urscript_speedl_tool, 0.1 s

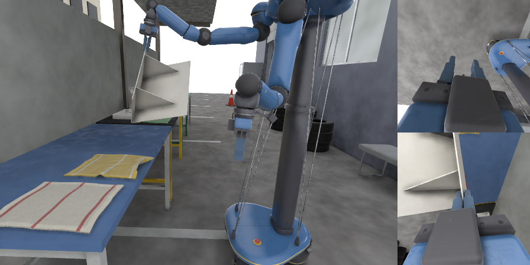R -300 -136 1273, -19 98 0, -97 -19 -17, 8. L 138 246 650, -7 99 -7, 21 9 97, 40. Base. Camera 1232, 1 26 97, 100 -3 0

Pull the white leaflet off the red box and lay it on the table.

speedl(in_tool([0.000, 0.000, 0.000, -0.01, 0.01, -2.10]), a=5) # right
rq_move(254) # right
speedl(in_tool([0.000, 0.000, 0.000, 0.00, 0.00, 0.00]), a=5) # left
rq_move(145) # left
set_base([0.000, 0.000, 0.00])
